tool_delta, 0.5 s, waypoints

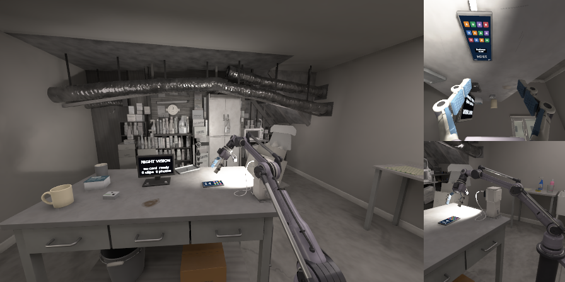R 13 336 881, -57 81 -13, 21 -1 -98, 92. Camera 465, 0 17 99, 100 0 0

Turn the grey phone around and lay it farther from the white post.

done
